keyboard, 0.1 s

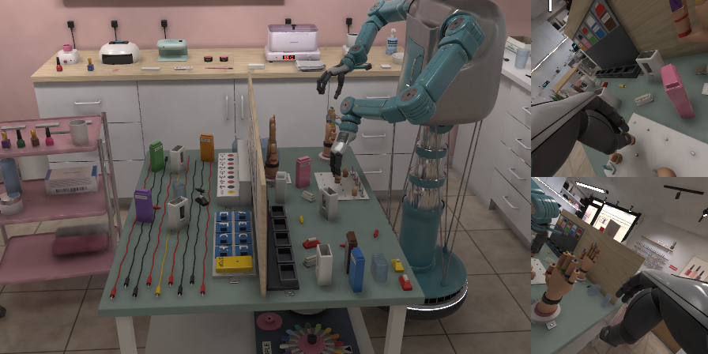R 263 714 2173, -26 89 -37, -82 -41 -40, 58, tips 15 10 124, 21 83 125, 4 83 125. L 247 837 1704, 0 100 0, 38 0 92, 3, tips 16 -37 124, 22 -54 125, 4 -55 125. Base. Camera 921, 0 45 89, 100 0 0

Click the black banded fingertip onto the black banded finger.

L> r16 w15 e4 x3
